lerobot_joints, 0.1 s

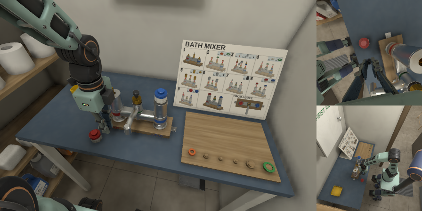R joints -35 11 -34 137 10 36 84, 342 17 96, -1 0 -100, 100 -2 -1, 14. Torso joints 320. Base. Camera 62 -217 528, 69 12 -71, 19 -98 2
{"j1.pos": -35.2, "j2.pos": 10.6, "j3.pos": -34.1, "j4.pos": 136.7, "j5.pos": 10.4, "j6.pos": 35.6, "j7.pos": 83.9, "grip.pos": 10, "t1.pos": 319.7, "forward.pos": 0.0, "left.pos": 0.0, "turn_left.pos": 0.0}

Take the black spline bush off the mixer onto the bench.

{"j1.pos": -32.3, "j2.pos": 17.7, "j3.pos": -31.6, "j4.pos": 139.2, "j5.pos": 20.6, "j6.pos": 27.4, "j7.pos": 74.2, "grip.pos": 0, "t1.pos": 319.3, "forward.pos": -0.1, "left.pos": -0.1, "turn_left.pos": 0.0}
